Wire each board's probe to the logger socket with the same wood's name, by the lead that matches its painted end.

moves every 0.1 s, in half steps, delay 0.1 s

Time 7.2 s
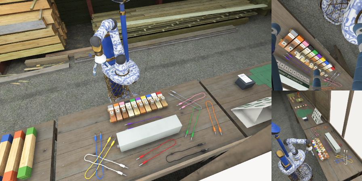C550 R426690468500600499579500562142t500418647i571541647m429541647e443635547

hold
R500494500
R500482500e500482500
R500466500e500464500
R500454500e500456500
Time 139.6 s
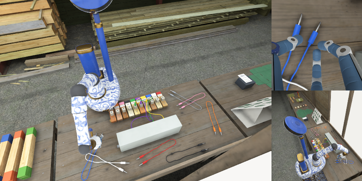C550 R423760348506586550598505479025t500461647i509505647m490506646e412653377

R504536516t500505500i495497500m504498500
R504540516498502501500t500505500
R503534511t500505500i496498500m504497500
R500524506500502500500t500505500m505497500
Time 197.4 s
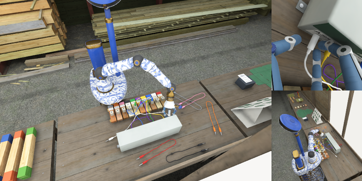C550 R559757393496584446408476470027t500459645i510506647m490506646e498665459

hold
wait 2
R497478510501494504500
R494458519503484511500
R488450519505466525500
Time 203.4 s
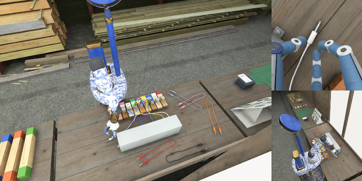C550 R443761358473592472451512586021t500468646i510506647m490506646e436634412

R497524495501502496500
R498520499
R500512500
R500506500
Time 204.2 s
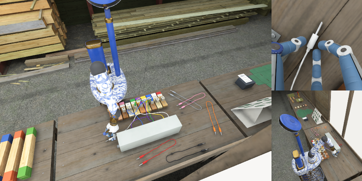C550 R442767357475593473453513587021t500468646i510506647m490506646e438638408

R498508499499498498500
R498516499t500505500i495497500m504498500
R500518500t500505500i496498499m504497500
R502514501t500505500m504498500
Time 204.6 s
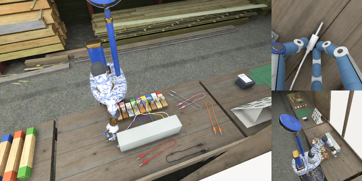C550 R442769357477593472453514587011t500473646i507503648m494503646e438639408

R500510500t500505500i496499499
Rt500504499i491497496m503498498
R499510498t500511495i482492489m511494492
Rt500518491i474488481m519489484
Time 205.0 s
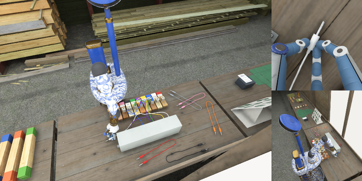C550 R442769357477593472453515587008t500476647i508502648m496502646e439639407

Rt500518491i473488480m521488483
Rm521488483
Rt500517492i473488481
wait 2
R511492514
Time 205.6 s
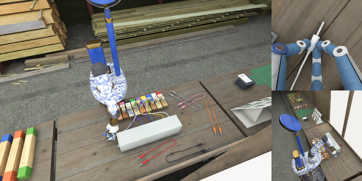C550 R442770357476593472453514587006t500478646i507501647m497502645e439639407

R519470529
R522440538t500515493i476489483m518490486
R525420543t500512495i479491486m516491489
R522410538t500514494i476490484m518490487
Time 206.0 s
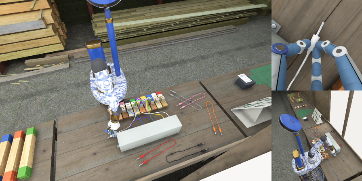C550 R445763362477593472453515587006t500478646i507501647m497501645e438634413

R518404531t500516492i474488481m520489484
R512400522t500517492i473488480m522488483
R510402516
R505414510
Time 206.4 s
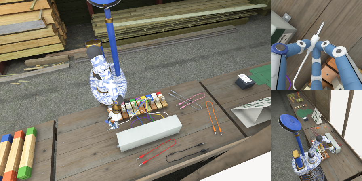C550 R449742369477593471452515587005t500478646i506501647m496501645e431623430

R503428505
R502448501
R500464500
R500482500t500515494i476489483m519490486
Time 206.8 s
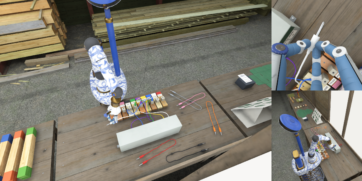C550 R450727371477593472452515587005t500478646i506501647m496501645e428618441

R500494500t500511495i480491486m515492489
hold
Rt500512495
Ri480491487
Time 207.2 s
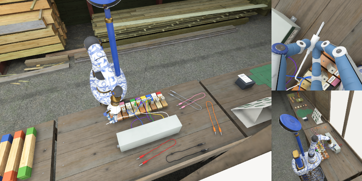C550 R450724371477593472452514587006t500478646i506501647m496501645e427618442

R504500501501502498500
R521502506498506493500
R542502515494512486500
R558500522492520472500
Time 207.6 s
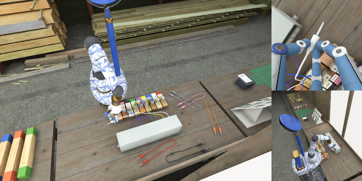C550 R453724372479594472456517588006t500478646i506501647m496501645e428618442

R568500525488528463500
R580496526487532459500t500513494i479491485m517491488
R596494529487532461500t500515493i477489483m519490486
R606492530490526465500t500517492i474488481m521489484
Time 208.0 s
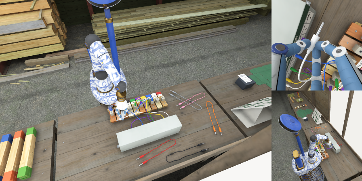C550 R470724378498594466483533593006t500478646i506501647m496501645e428617447

R609494533492522470500i474488480m522488483
R611494534493520475500t500517492
R612494532492518477500t500515494i476489483m519490486
R611494534492516477500t500512495i480491486m515492489
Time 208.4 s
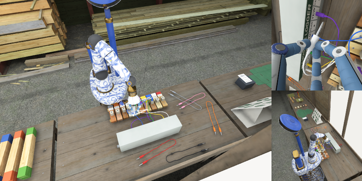C550 R495722385511590459506541591005t500478646i506501647m496501645e433617447

R611494534494514479500
R611492534494514479500
R611492534494516479500t500512495
R607492539494516477500t500514494i478490484m518490487
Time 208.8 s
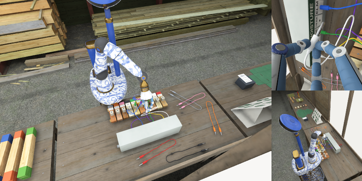C550 R520721392520586453523543587006t500478646i506501647m496502645e443620443

R606492545492518477500t500516493i476489482m520489485
R601490554490520472500t500517492i474488480m522488483
R594490564489522467500
R570486578488528463500t500517492
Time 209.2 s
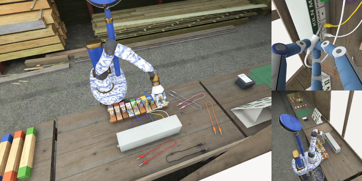C550 R545718405529577443546541579005t500478646i506501647m496501645e459626446

R546484589487532459500t500515493i476489483m519490486
R508484597486534456500t500513494i478490485m517491488
R477484596484534456500t500512495i480491486m515492489
R470484587484534456500i479490485m517491488
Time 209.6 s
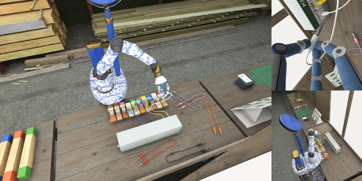C550 R550715423534563430572531563006t500478646i506501647m496502645e464627454

R474490573486534456500t500515493i476489483m519490486
R479504554486536456500t500517492i474488481m521489484
R484520539487534459500i473487480m522488483
R490558526490524470500t500517492
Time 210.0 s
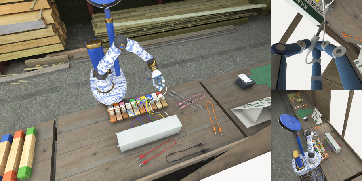C550 R544714437532543416592508539005t500478646i506501647m496502645e469630465

R493594515495514482500
R496598507498508491500t500516493i476489482m520489485
R497582503499502498500t500517492i474488480m522488483
R498558501
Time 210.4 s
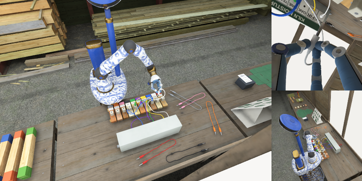C550 R543732440528536411595498530005t500478646i506501647m496501645e483642471

R500540500t500515494i476489483m519490486
R500520500t500512495i480491486m516492489
R498506499
hold
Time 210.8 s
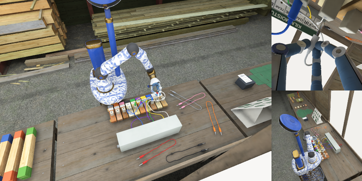C550 R543739440529536411595498530006t500478646i506501647m496502645e488649473

hold
R501500498501500502500
R501504498503500503500
R501508498
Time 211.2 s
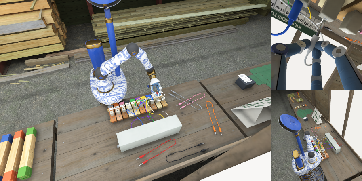C550 R543740440528537411595499530006t500478646i506501647m496502645e488648472

R500512500
R500512500
R500508500
hold
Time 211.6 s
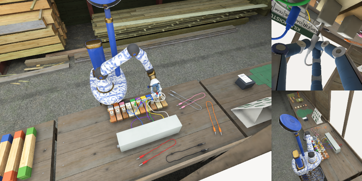C550 R543742440528537412595499530006t500478646i506501647m496502645e489650472

hold
hold
R500508500t500518491i473487479m523488482
R500518500t500522489i469485474m526486478
R500520500i469485473m527485477
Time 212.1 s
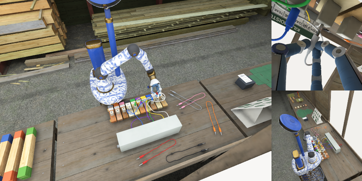C550 R543743440528538412595499530006t500478646i506501647m496502645e489650472

R498522499t500523488i468484471m528484475
R501524498t500526485i465482466m531483470
R501522498t500529483i462481462m534481466
R501524498t500530482i462480459m535481463
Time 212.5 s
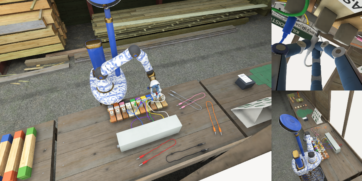C550 R543746440528537411595499530004t500479645i505501647m496501645e491654473

R501526498i462480460
hold
hold
hold
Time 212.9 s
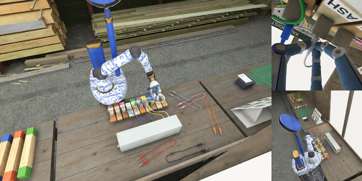C550 R542749440528537411595499530004t500479645i505501647m496501645e492655473

R503510497
hold
R501504496
R501498498
R501498498
Ri462480459
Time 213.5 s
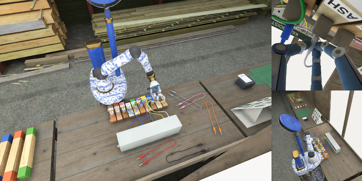C550 R542749440528537412595499530004t500479645i505501647m496501645e492655473

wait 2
Rt500494499i491497492m505498496
Rt500484499i505505500m494505502
Rt500486498
Rt500482499
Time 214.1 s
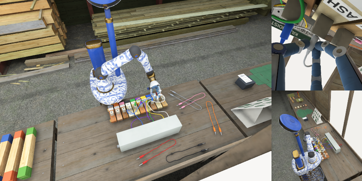C550 R543749440528537412595499530010t500474644i507501646m495502645e492655473

Rt500491501
Rt500497503i501501500m499500500
hold
hold
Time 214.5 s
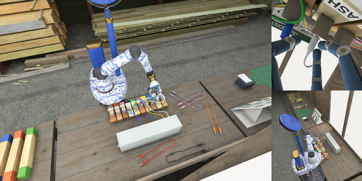C550 R543749440528537412595499530027t500458645i510506647m490506647e492655473

hold
hold
R494486521499498502500
R486472540497496510500
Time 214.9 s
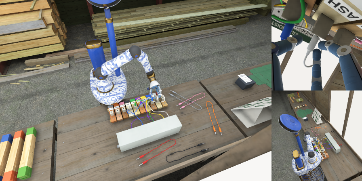C550 R542748440528537412595499530026t500460646i510506647m490506647e492655473

R481468534489484530500
R485470516481474551500
R486472498481472561500
R487474488484474566500
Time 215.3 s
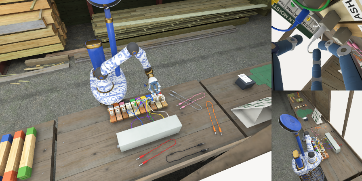C550 R539742446531537412586528542026t500460646i510506647m490506647e488650476

R488476478490476568500
R486476469496478570500
R481478452504480570500
R475480436510482572500
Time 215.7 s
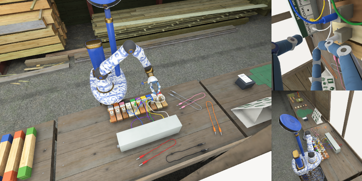C550 R536737441525547415551568553026t500460646i510506647m490505647e482642470

R467480415515484569500
R462482399520484567500
R458484389522484559500
R458486385524486551500
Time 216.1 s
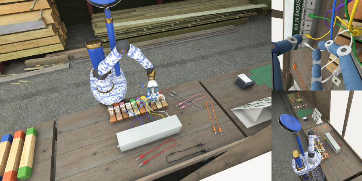C550 R527733418504567426501574567026t500460646i510506647m490505647e470632453

R455488386524488545500
R456488384524488539500
R456492384523490534500
R456492384522492530500
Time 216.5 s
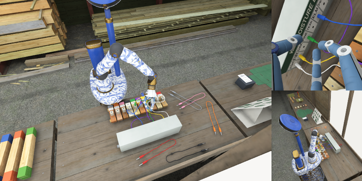C550 R518731396490577437477560577026t500460646i510506647m490505647e464630443

R455494386520492525500
R455494386518492522500
R455494386517494520500
R455496388516496517500
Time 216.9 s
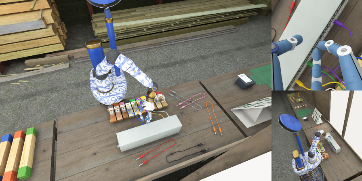C550 R508730371478583449463541583026t500460646i510506647m490505647e460633430

R461496402513496512500
R467496421508496509500
R476498442505496506500
R484498462503498505500
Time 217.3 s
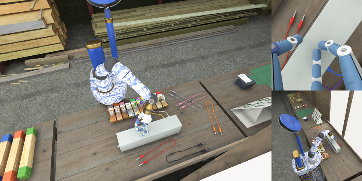C550 R500729351471585456458530586026t500460646i510506647m490505647e457638418

R493498481
hold
hold
hold
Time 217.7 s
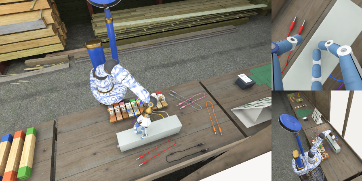C550 R499729347470585457457529586026t500460646i510506647m490505647e457640416

hold
R500500500 B506500500
B515500500
B524500500
B530500500
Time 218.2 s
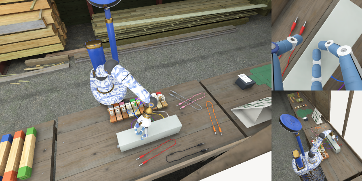C550 R500729343470585456457529586026t500460646i510506647m490505647e459640410

B533500500
B532500500
B528500500
B520500500
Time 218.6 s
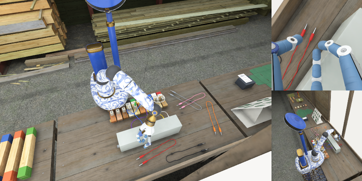C550 R504729331470585456457529586026t500460646i510506647m490505647e462640400

B511500500
hold
hold
hold
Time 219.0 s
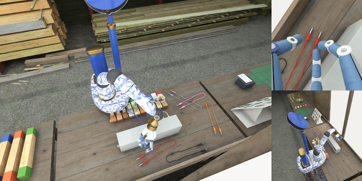C550 R506729326470585457457529586026t500460646i510506647m490505647e464640394

hold
R500504500502500501500
R500526500510498507500
R501554498520496517500
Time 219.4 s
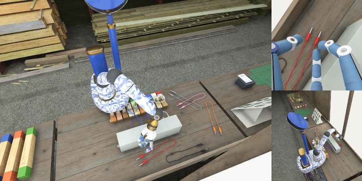C550 R505729326470585457457528586026t500460646i510506647m490505647e464641394

R502584494527494521500
R502602494529494521500
R499594498524496516500
R500578500516496509500
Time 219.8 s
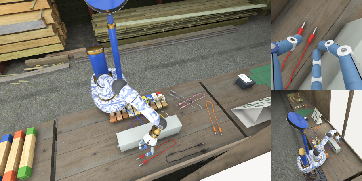C550 R505746326459587472451505587026t500460646i510506647m490505647e471656385

R500556500507498504500
R500538500
R500518500
hold
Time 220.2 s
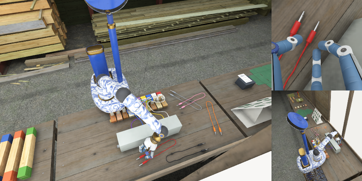C550 R505760326455587478450496587026t500460646i510506647m490505647e475667381

R500500500
hold
R498502499t500502500i497498500m503499500
R493516496501502498500t500504500i495497500m505497500
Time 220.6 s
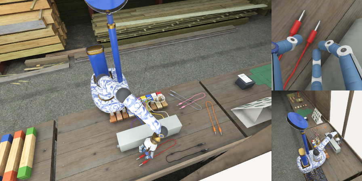C550 R505761326455587478450496587026t500460646i510506647m490505647e475668381

R488532492501506498500
R488536492501506498500t500504501i495497500m504497500
R491532495501504498500t500504500
R494522498t500505500m503499499
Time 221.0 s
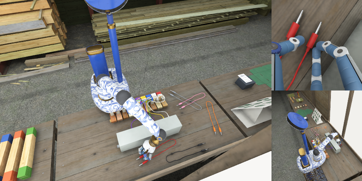C550 R503767324455587480453496588017t500465647i507503648m493503648e475671379

R498516499t500506500
Rt500505500
Rt500505500
Rt500505500
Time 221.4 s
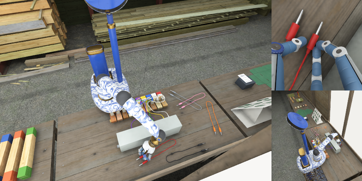C550 R503769324456587479453498588013t500469647i508503649m496503647e475672378

Rt500505500
Rt500506500
Rt500506500
Rt500507500
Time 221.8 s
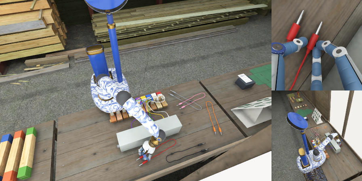C550 R503769324456587479453498588012t500471647i508503649m495502647e475672378

Rt500507499
Rt500508499
Rt500508499
Rt500506497i489496494m507497496
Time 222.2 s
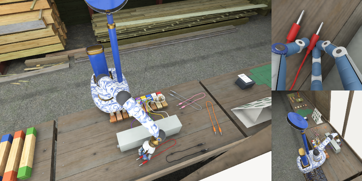C550 R503769323456587479453498588009t500475647i508503649m495502647e475672378

Rt500513494i480490487m516491489
Rt500520490i472486478m524487481
Rt500521490i471485477m525486480
hold
